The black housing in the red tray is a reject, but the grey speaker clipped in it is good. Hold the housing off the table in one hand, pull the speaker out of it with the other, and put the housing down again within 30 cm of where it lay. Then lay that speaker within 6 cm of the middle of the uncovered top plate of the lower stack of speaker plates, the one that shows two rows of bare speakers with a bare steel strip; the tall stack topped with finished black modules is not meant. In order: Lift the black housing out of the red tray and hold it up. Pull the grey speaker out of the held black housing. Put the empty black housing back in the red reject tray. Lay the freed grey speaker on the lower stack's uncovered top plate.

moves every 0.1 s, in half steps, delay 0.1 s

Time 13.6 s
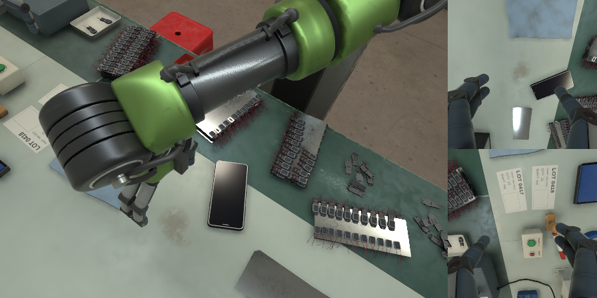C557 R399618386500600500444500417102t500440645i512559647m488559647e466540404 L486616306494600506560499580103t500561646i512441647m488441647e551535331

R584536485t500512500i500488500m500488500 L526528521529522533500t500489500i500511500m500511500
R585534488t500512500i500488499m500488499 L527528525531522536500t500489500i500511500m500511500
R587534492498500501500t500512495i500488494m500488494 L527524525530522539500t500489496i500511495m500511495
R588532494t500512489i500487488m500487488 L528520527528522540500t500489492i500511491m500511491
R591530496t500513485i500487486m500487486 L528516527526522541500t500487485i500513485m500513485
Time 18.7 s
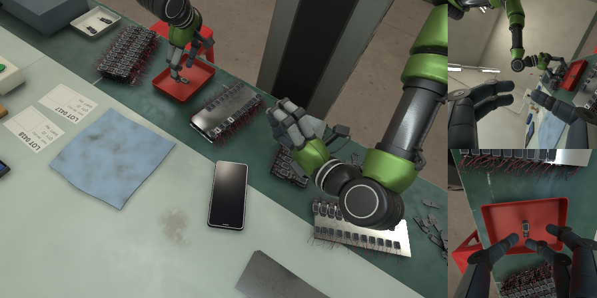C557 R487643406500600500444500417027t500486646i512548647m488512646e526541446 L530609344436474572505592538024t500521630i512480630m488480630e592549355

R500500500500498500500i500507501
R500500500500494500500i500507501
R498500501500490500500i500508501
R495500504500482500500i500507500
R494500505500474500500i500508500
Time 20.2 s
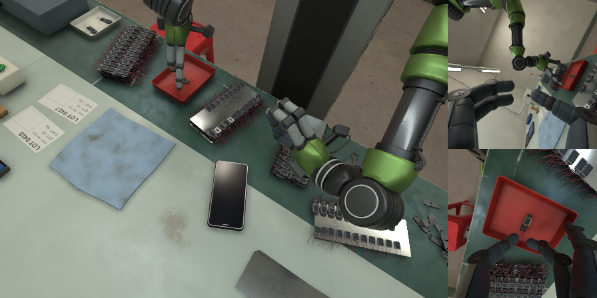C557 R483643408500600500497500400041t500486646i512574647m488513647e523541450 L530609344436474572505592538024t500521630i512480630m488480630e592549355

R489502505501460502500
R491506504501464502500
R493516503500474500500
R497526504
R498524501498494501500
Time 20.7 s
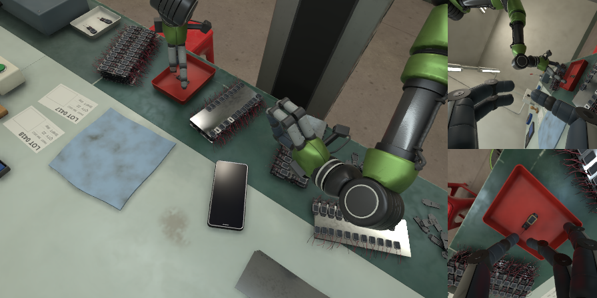C557 R481645409500600500519500402041t500486646i512574647m488513647e522540451 L530609344436474572505592538024t500521630i512480630m488480630e592549355

hold
hold
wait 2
R501504502498500501500
R501510502496500502500
R501516502494502505500
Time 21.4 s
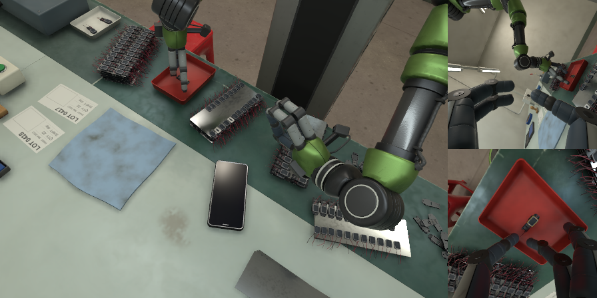C557 R481648409500600499520499402041t500486646i512574647m488513647e522541450 L530609344436474572505592538024t500521630i512480630m488480630e592549355

R501518502494502505500
R501518502494502505500
R501516502
R501514502
R500510500
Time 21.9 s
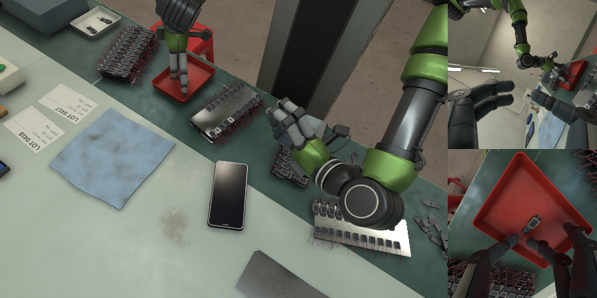C557 R481651409497600496519496402040t500486646i512574647m488513647e522541450 L530609344436474572505592538024t500521630i512480630m488480630e592549355

R500508500
R500506500t500498500
Rt500496501
Rt500495502
Rt500493503
Rt500492503
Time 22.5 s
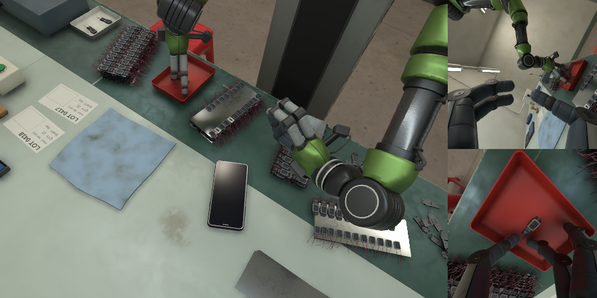C557 R481652409497600496519497402040t500486645i512574647m488513647e522541450 L531609344436474572505592538024t500521630i512480630m488480630e592549354

Rt500495502m500491497
Rt500511498m500487495
Rt500514497
hold
Rt500508498
Rt500507498
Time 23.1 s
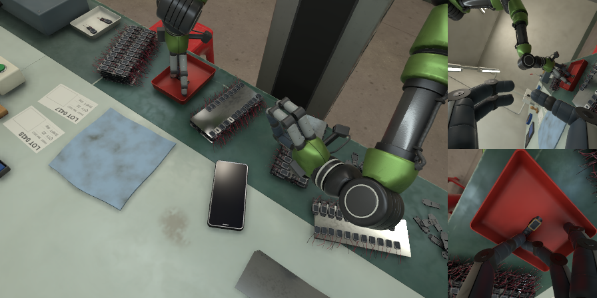C557 R481652409497600496519496402025t500497643i512574647m488504643e522541450 L530609344436474572505592538024t500521630i512480630m488480630e592549355

Rt500508497
Rt500508497m500496498
Rt500506498m500496498
Rt500504499m500498499
hold
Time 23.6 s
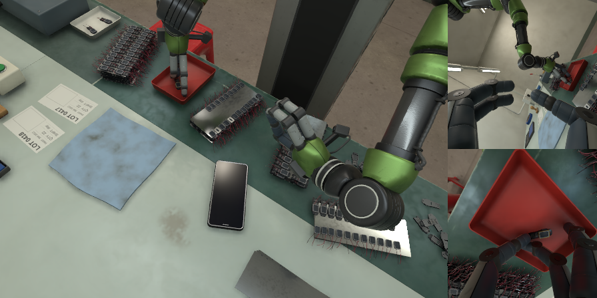C557 R481652409497600496519496402016t500506641i512574647m488503642e522541450 L530609344436474572505592538024t500521630i512480630m488480630e592549355

Rm500499499
hold
Rm500498499
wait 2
R500496500
R500492500
R500488500
R501486502
hold
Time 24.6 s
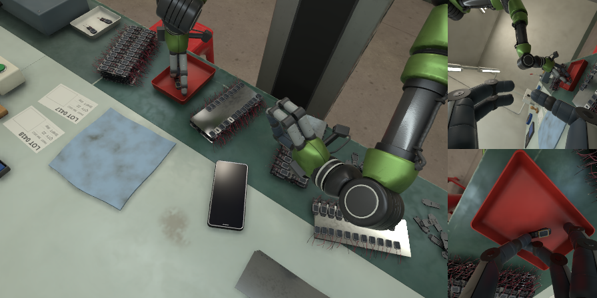C557 R481651409497600496519496402016t500506641i512574647m488503643e522540451 L530609344436474572505592538024t500521630i512480630m488480630e592549355

hold
hold
R500498500
hold
hold
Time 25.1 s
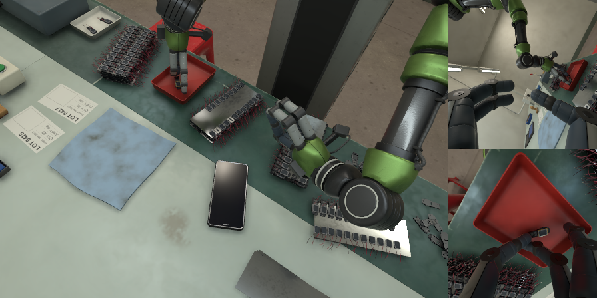C557 R481650409497600496519496402016t500506641i512574647m488503643e523540451 L530609344436474572505592538024t500521630i512480630m488480630e592549355

hold
R502500499500504500500
R504502498500508500500
R504502498500514500500
R505502497500518500500
R505502497500520500500
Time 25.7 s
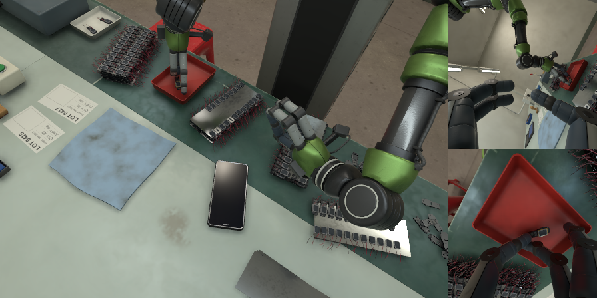C557 R481650409496600496514496401016t500506641i512574647m488503643e522541450 L530609344436474572505592538024t500521630i512480630m488480630e592549355

R505502497500522500500
R505504496500522500500
R505504497500522500500
R505502497500522500500
R505502497500522500500
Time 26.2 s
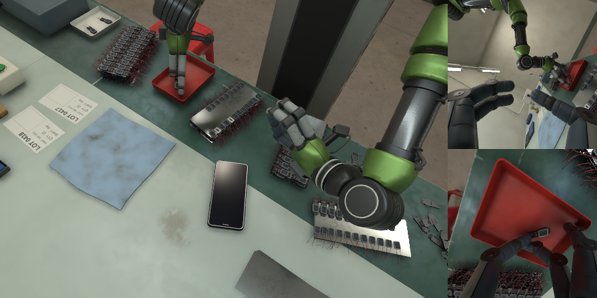C557 R482651408496600496500496400016t500506641i512574647m488503643e522541449 L530609344436474572505592538024t500521630i512480630m488480630e592549355

R505502496498520501500
R505502497500516500500
hold
hold
R500500500
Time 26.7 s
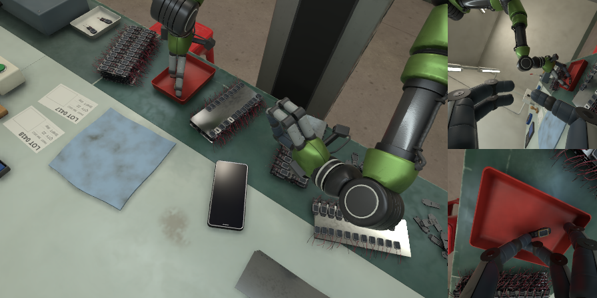C557 R483651407495600497488496401016t500506641i512574647m488503643e521542448 L530609344436474572505592538024t500521630i512480630m488480630e592549355

hold
hold
Rt500489503m500501502
Rt500488504
Rt500489503
hold
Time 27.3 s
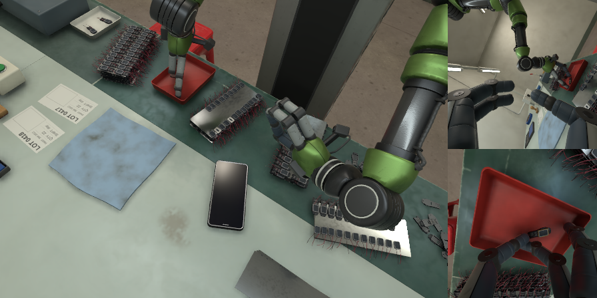C557 R483651407495600497488496401019t500500642i512574647m488500643e522542448 L530609344436474572505592538024t500521630i512480630m488480630e592549355

hold
Rt500493503
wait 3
Rt500489503m500512504
hold
Rt500489503
Rm500512504
hold
hold
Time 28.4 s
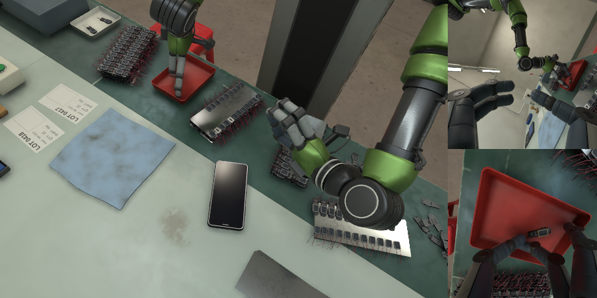C557 R483651407495600497488496401030t500492644i512574647m488505644e522542448 L530609344436474572505592538024t500521630i512480630m488480630e592549355

hold
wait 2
Lt500503502i500498502m500498502
Lt500514511i500486511m500486511
Lt500533517i500467517m500467517
Lt500544513i500459514m500459514
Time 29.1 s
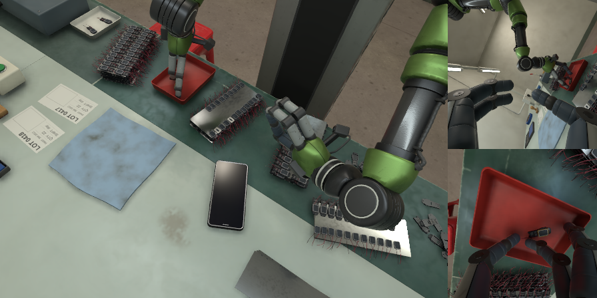C557 R483651407495600497488496401038t500488645i512574647m488511646e522542448 L530609344436474572505592538041t500530637i512472638m488472638e592549355

Lt500537504i500465505m500465505
Lt500521499
Lt500510498i500488498m500488498
hold
hold
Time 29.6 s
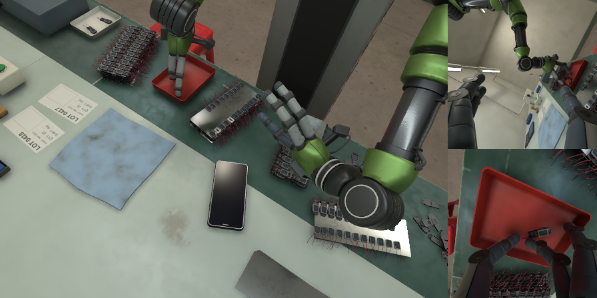C557 R483651407495600497488496401038t500488645i512574647m488511646e522542448 L530609344436474572505592538126t500574645i512429647m488429647e592549355

R500486500t500480496i500492500m500523493 L500504504498498496500t500494500i500504500m500504500
R500470500t500479484i500488500m500521484 L500508509498494492500t500494500
R502452499500496500500i500489500 L499514516498490486500t500495500i500504500m500504500
R502444499500490500500t500497489i500489499m500503491 L499520521497486479500t500495500i500504500m500504500
R502456499500478500500t500507497i500489500m500493498 L500522522498484477500t500495500i500504499m500504499
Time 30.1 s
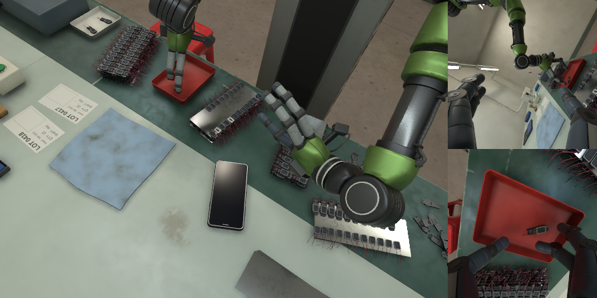C557 R483647407495600497489496401060t500469631i512561647m488529632e523540451 L530610345432478570508592537120t500569645i512432647m488432647e594549358

R500474496500468500500t500511499i500489500m500494500 L500522524497482475500t500495500i500504499m500504499
R500490496502460499500t500505500i500488499m500495500 L500522522498480477500t500495500i500504500m500504500
R498496492502456499500t500505500i500488496m500495500 L500520520497480475500t500495500i500505500m500505500
R498498492502456499500i500488490 L502520519496480478500t500495500i500505500m500505500
R498498492500454500500i500487485 L503516516496478478500t500495500i500505500m500505500
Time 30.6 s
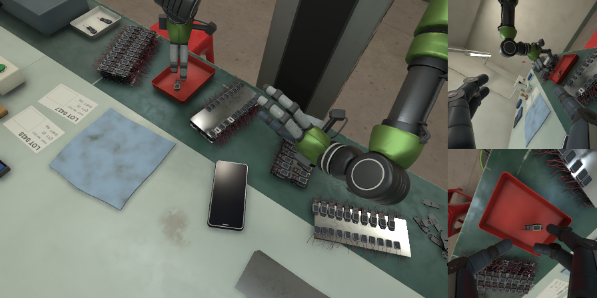C557 R483642406497600497512497401036t500478630i512542644m488521631e520539455 L530615349422491561519591537104t500560646i512439647m488439647e599548368

R499498494501454502500i500489489 L503514516496478478500t500495500i500505500m500505500
R501498493501454502500i500490494 L504512514496478478500t500495500i500505500m500505500
R500498491503454501500i500490498 L506510513497478479500t500495500i500505500m500505500
R500500491502456499500i500494499 L507508510497476479500t500495500i500505500m500505500
R500500491502456499500i500495500 L509506509498476481500t500495500i500505500m500505500
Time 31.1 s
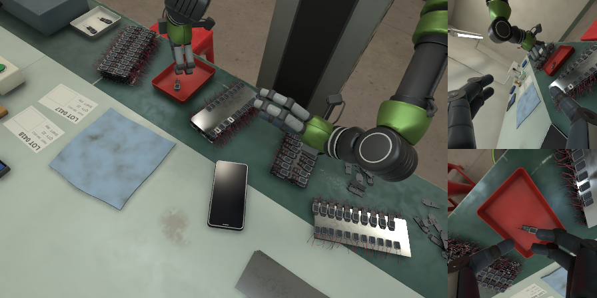C557 R483642405497600497542498409025t500480630i512524631m488519631e515539458 L530618352413505549527588538089t500553645i512447646m488447646e604545379

R499500494502456499500i500499500m500499500 L510504506498474481500t500495500i500505500m500505500
R498498492502454499500i500496500 L512502506498474481500t500495500i500505500m500505500
R498498492503454501500 L513498505498474481500t500495500i500505500m500505500
R500498491501454502500 L512496503497474484500t500495500i500505500m500505500
R500498491501454502500 L513494500497474484500t500495500i500505500m500505500
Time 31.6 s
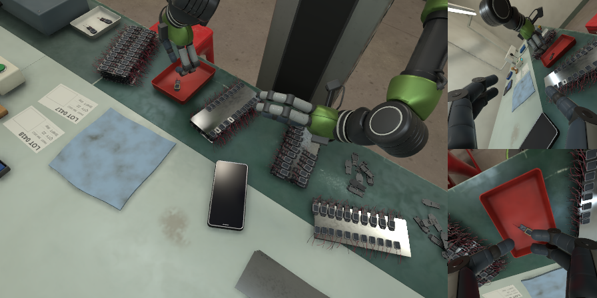C557 R483642403499600498567499426022t500480630i512520631m488519631e511538461 L532619352408518534532585542074t500545645i512454646m488454646e609541389

R500498491500454500500m500501500 L512494501498478487500t500495500i500505500m500505500
R498498492502454499500 L511494499499482489500t500495500i500505500m500505500
R498500492502454499500 L506496499499488494500t500495500i500505500m500505500
R500500491502454499500 Lt500495500i500505500m500505500
R500500491503454501500 L502498499t500495500i500505500m500505500
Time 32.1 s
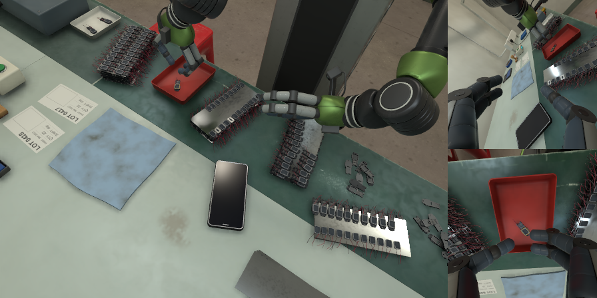C557 R482642401499600498587500451022t500480630i512519631m488519631e508537464 L534618352406526521533583545060t500538645i512461646m488461646e612538394

R500498491503456501500 Lt500495500i500505500m500505500
R498498492503456501500 Lt500495500i500505500m500505500
R498498492500456500500 Lt500495500i500505500m500505500
R498498492500454500500 Lt500495500i500505500m500505500
R501500493500456500500 Lt500495500i500505500m500505500
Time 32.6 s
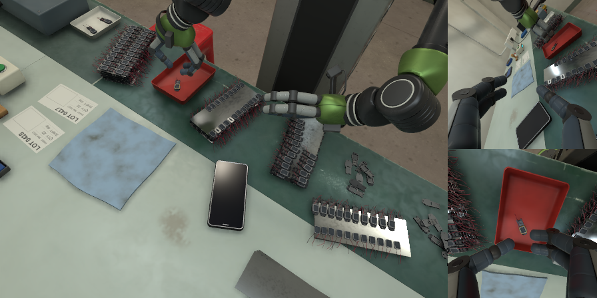C557 R482642400500600499598500479022t500480630i512519631m488519631e506535466 L534618352406526521533583546045t500530646i512468646m488468646e612538395

R501510493502464499500 Lt500495500i500505500m500505500
R500522496502474499500 Lt500495500i500505500m500505500
R500530496500484500500 Lt500495500i500505500m500505500
R499534498 Lt500495500i500505500m500505500
R499524498 Lt500495500i500505500m500505500
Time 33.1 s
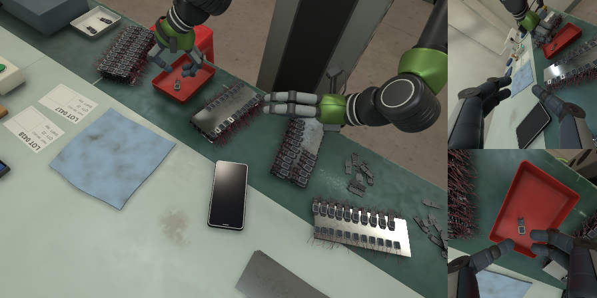C557 R482645399500600500600500500022t500480630i512519631m488519631e506536466 L534618352406526521532583546030t500523646i512476646m488476646e612538395

R500514500 Lt500495500i500505500m500505500
Lt500495500i500505500m500505500
Lt500495500i500505500m500505500
Lt500495500i500505500m500505500
Lt500495500i500505500m500505500
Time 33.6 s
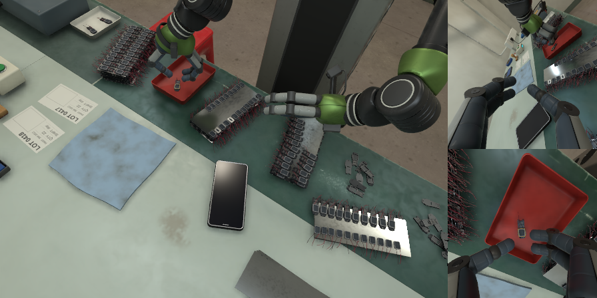C557 R482647399500600500600500501022t500480630i512519631m488519631e505536465 L534618352406526521532583546015t500515646i512483646m488483646e612538395

Lt500495500i500505500m500505500
Lt500495500i500505500m500505500
Lt500495500i500505500m500505500
Lt500495500i500505500m500505500
R499508498 Lt500497500i500505500m500505500
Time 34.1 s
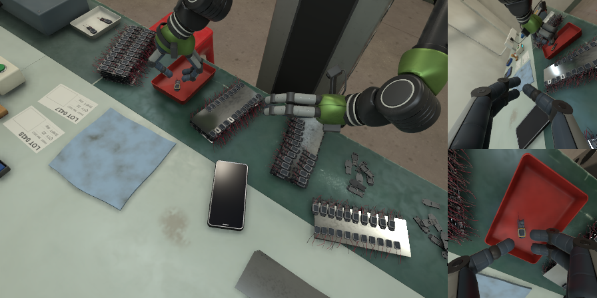C557 R482647399500600500600500501022t500480630i512519631m488519631e505536465 L534618352406526521532583546000t500507646i512490647m488490647e612538395

R499520498 Li500505500m500505500
R496532497 Lt500496498i500502499m500502499
R496538497 Lt500494497i500504498m500504498
R496536497 Lt500492496i500505497m500505497
R499530498 Lt500498499i500502499m500502499
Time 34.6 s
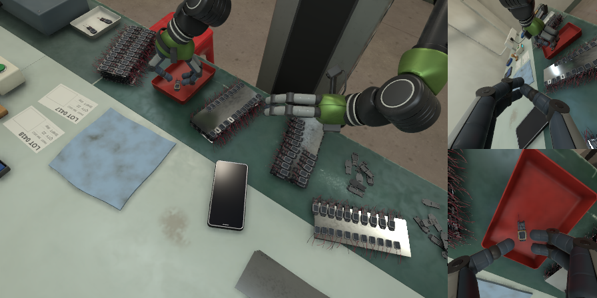C557 R482652399500600500600500501022t500480630i512519631m488519631e506538461 L534618352406526521533583546000t500503645i512495646m488495646e612538395

R499522498
R500516500 Li500501500m500501500
R500510500
hold
hold
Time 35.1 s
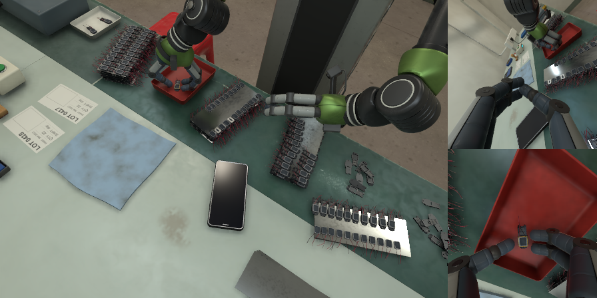C557 R482656399500600500600500501022t500480629i512519631m488519631e506539459 L534618352406526521532583546000t500504645i512494646m488494646e612538395

hold
Rt500505500i500495500m500495500
hold
Ri500495500m500495500
Rt500504501i500495500m500495500
Rt500504501i500495500m500495500
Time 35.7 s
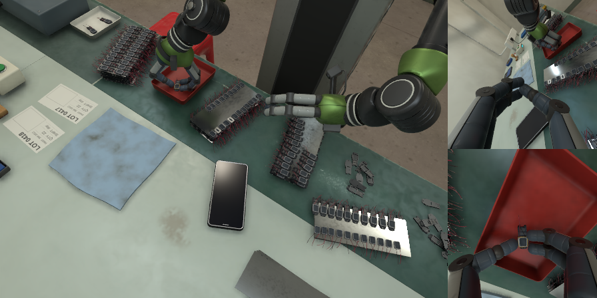C557 R482656399500600500600500501010t500486629i512513631m488514631e506539459 L534618352406526521532583546000t500504645i512494646m488494646e612538395

Rt500504501i500495500m500495500
Rt500500499i500499499m500499499
Rt500501498i500498498m500498498
hold
hold
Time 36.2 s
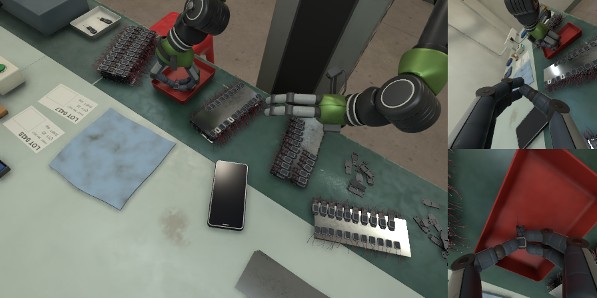C557 R482656398500600500600500501007t500487628i512512631m488512631e506539459 L534618352406526521532583546000t500504645i512494646m488494646e612538395

hold
R500496500
R500490500
R500484500
R499480498
R500474500
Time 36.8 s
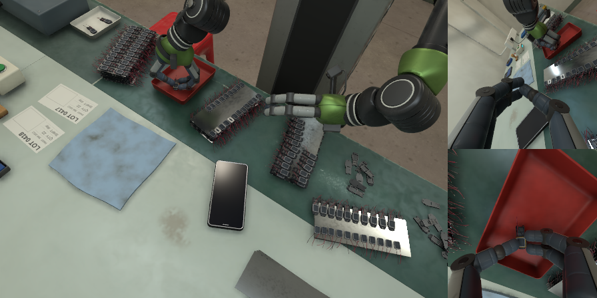C557 R482654398500600500600500501007t500487628i512511630m488512630e506539460 L534618352406526521532583546000t500504645i512494646m488494646e612538395

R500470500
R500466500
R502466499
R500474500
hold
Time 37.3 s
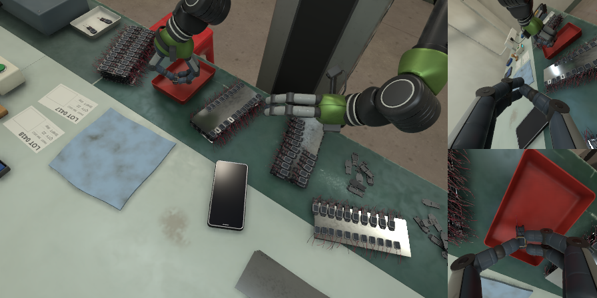C557 R482648399500600500600500501007t500487628i512511630m488512630e507537464 L534618352406526521532583546000t500504645i512494646m488494646e612538395

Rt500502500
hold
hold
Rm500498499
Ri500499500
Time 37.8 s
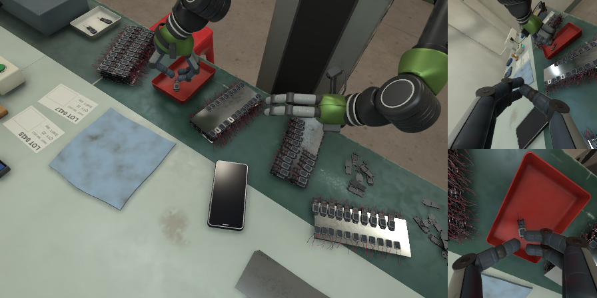C557 R482647399500600500600500501004t500489628i512510630m488510630e507536464 L534618352406526521532583546000t500504645i512494646m488494646e612538395

Rt500503501i500497501m500497501
Ri500496501m500496501
Rt500497501i500504501m500504501
R501506497502498499500t500490500i500509500m500509500
R501512497501496497500t500491500i500509500
R501518497500496496500
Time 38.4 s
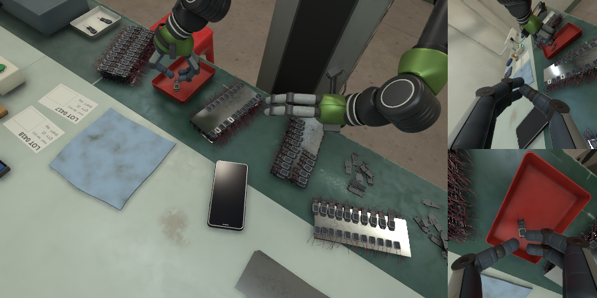C557 R482648398500600500600500501015t500483629i512515631m488515631e507537464 L534618352406526521532583546000t500504645i512494646m488494646e612538395

R500520500500494496500
R500522500500494496500
R500522500502494495500
R500522500502494495500
R499520498500494496500
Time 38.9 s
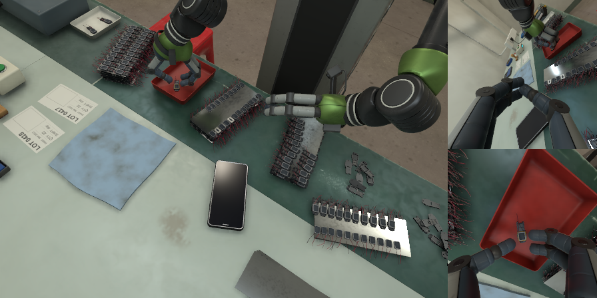C557 R482652398504600501600496505018t500482629i512517631m488517631e511538461 L534618352406526521532583546000t500504645i512494646m488494646e612538395

R499520498
R499518498499498498500
R500516500
R500514500
R500510500
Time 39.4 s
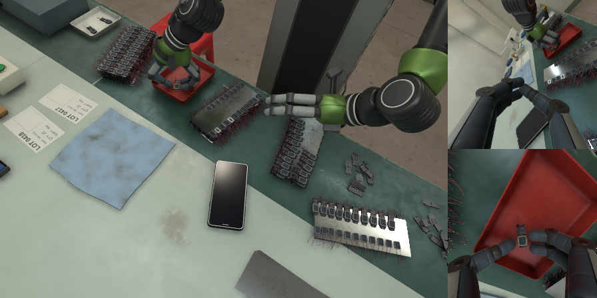C557 R482656398505600501600495507018t500482629i512517631m488517631e513539458 L534618352406526521532583546000t500504645i512494646m488494646e612538395

hold
R503506501
Rt500498502
hold
hold
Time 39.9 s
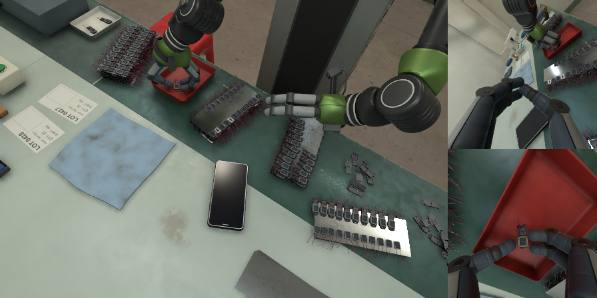C557 R482656398505600501600495507018t500482628i512517631m488517631e512539458 L534618352406526521532583546000t500504645i512494646m488494646e612538395

Rt500503502i500495500m500495500
hold
Rt500503501i500495500m500495500
Rt500503501i500495500m500495500
Rt500503501i500495500m500495500
Rt500499501i500499499m500499499
Rt500501500i500498498m500498498
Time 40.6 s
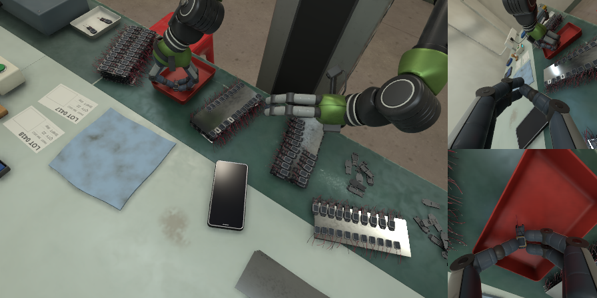C557 R482656398505600501600495507007t500487628i512511631m488512632e512539458 L534618352406526521532583546000t500504645i512494646m488494646e612538395

Rt500501499
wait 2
R501500502
R501498502
R500494500
R500490500
R500488500m500498499
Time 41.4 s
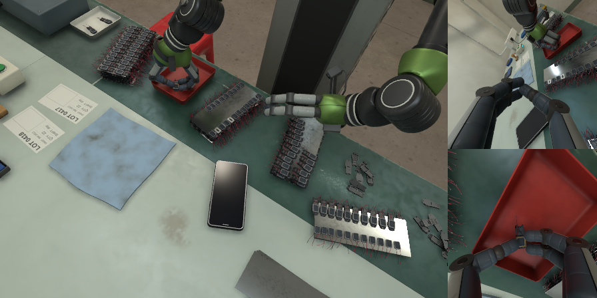C557 R482656398505600501600495507007t500487628i512511630m488511630e513539459 L534618352406526521532583546000t500504645i512494646m488494646e612538395

R500488500
Rt500502499
hold
hold
hold
